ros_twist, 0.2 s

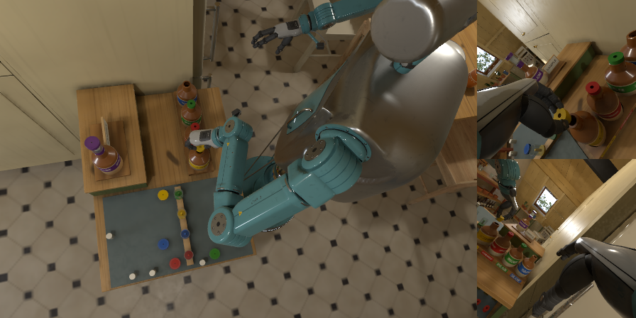R 354 -201 311, 33 34 -88, 62 63 48, 96, tips 15 -12 123, 21 106 124, 4 106 125. L 349 226 213, 0 0 -100, -86 -52 0, 22, tips 16 -27 124, 24 -63 125, 6 -65 125. Base. Camera 165 535 1194, 4 -33 -94, -83 -54 15

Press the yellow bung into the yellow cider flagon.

right_twist: {linear: {x: 0.000, y: 0.000, z: 0.000}, angular: {x: 0.00, y: 0.00, z: 0.00}}
right_gripper: {position: 0.096}
right_thumb: {thumb_x: 0.000, thumb_y: 0.000, thumb_z: 0.000}
right_index: {index_x: 0.000, index_y: 0.000, index_z: 0.000}
right_middle: {middle_x: 0.000, middle_y: 0.000, middle_z: 0.000}
left_twist: {linear: {x: 0.004, y: -0.003, z: -0.067}, angular: {x: 0.12, y: 0.05, z: 0.00}}
left_gripper: {position: 0.007}
left_thumb: {thumb_x: 0.000, thumb_y: 0.000, thumb_z: 0.000}
left_index: {index_x: 0.000, index_y: 0.000, index_z: 0.000}
left_middle: {middle_x: 0.000, middle_y: 0.000, middle_z: 0.000}
cmd_vel: {linear: {x: 0.000, y: 0.000}, angular: {z: 0.00}}
